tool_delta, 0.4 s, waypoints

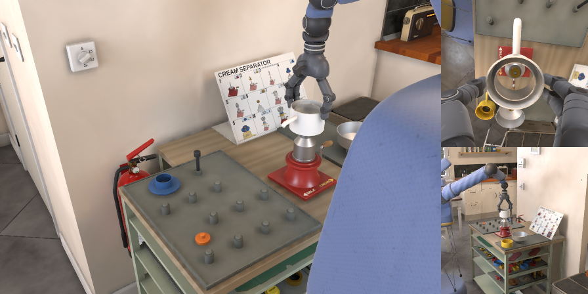R 261 563 1189, -1 100 0, -61 0 79, 102, tips 0 -64 177, 15 61 178, -15 61 178. Base. Camera 849, -1 51 86, 100 3 0

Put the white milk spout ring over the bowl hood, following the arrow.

R498501558500501501485t500517500i500487500m500488500 B500500500
